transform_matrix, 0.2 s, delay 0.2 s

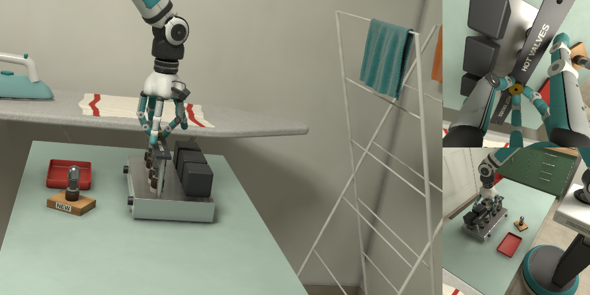R 553 269 178, 0 0 -100, -90 44 0, 21, tips 0 -17 147, 95 -31 143, 11 15 147, -11 15 146, -93 -31 144. Camera 481 -1260 603, 15 95 -28, 98 -11 14
matrix: -0.441 -0.897 0.000 0.553 -0.897 0.441 0.005 0.269 -0.004 0.002 -1.000 0.178; gripper: 0.021; thumb: 0.000 -0.017 0.147; index: 0.095 -0.031 0.143; middle: 0.011 0.015 0.147; ring: -0.011 0.015 0.146; little: -0.093 -0.031 0.144

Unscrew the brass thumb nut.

matrix: 0.235 -0.972 -0.003 0.553 -0.972 -0.235 0.003 0.269 -0.004 0.003 -1.000 0.178; gripper: 0.006; thumb: 0.000 -0.006 0.141; index: 0.099 -0.032 0.140; middle: 0.005 0.006 0.142; ring: -0.005 0.007 0.141
